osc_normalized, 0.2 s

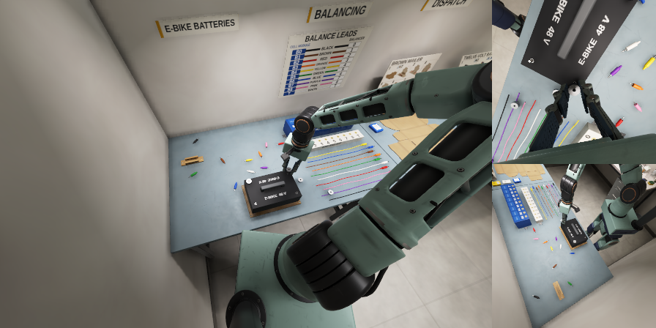R 409 -9 121, 0 0 -100, 40 91 0, 23. Base. Camera -9 142 753, 56 6 -83, 10 -99 0

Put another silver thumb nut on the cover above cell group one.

[0.004, 0.010, -0.021, 0.000, 0.000, 0.000, 0.84, 0.000, 0.000, 0.000]
